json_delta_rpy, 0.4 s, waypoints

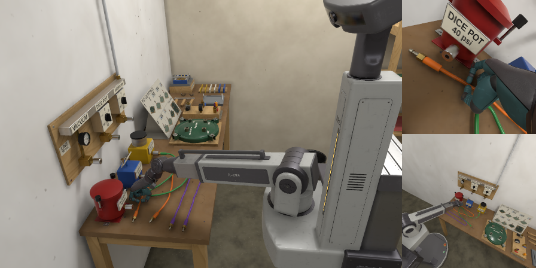R 691 -154 -5, 1 5 -100, 100 1 1, 0, tips 20 38 103, 25 56 104, 7 32 73, -8 28 67, -17 30 58. Base. Camera 203 859 925, 16 -86 -48, -99 -15 -6

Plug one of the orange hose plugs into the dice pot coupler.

{"arm": {"position": {"x": -8.4, "y": 8.1, "z": 7.3}, "rotation": {"roll": -0.1, "pitch": 0.1, "yaw": 0.2}, "thumb": {"thumb_x": -1.1, "thumb_y": 9.7, "thumb_z": -4.5}, "index": {"index_x": -3.4, "index_y": -9.1, "index_z": -5.9}, "middle": {"middle_x": 0.0, "middle_y": 0.3, "middle_z": -3.6}, "ring": {"ring_x": -1.0, "ring_y": 0.3, "ring_z": -4.1}, "little": {"little_x": -0.1, "little_y": 1.5, "little_z": -1.9}}, "base": {"forward": -0.1, "left": 0.1, "turn_left": 0.0}}
